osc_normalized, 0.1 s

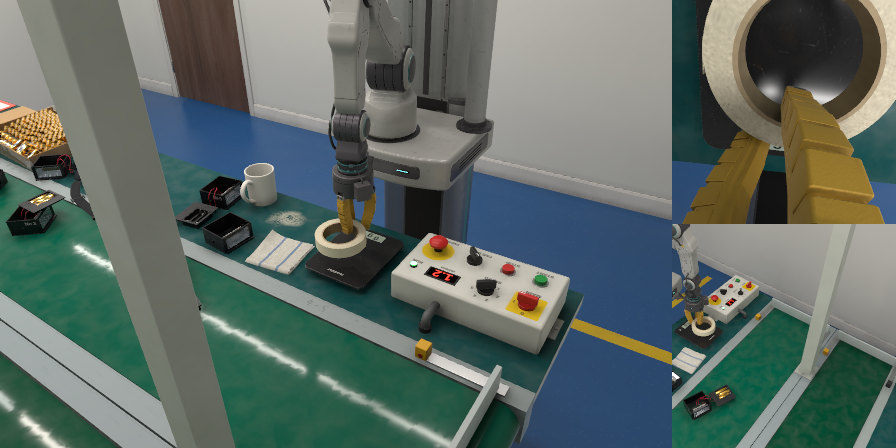R 341 76 867, 0 0 -100, 42 -91 0, 22. Camera 1176 661 1557, -66 -50 -56, -58 82 -6

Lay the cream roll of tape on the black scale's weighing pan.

[-0.041, 0.018, -0.077, 0.000, 0.000, 0.000, 0.76]
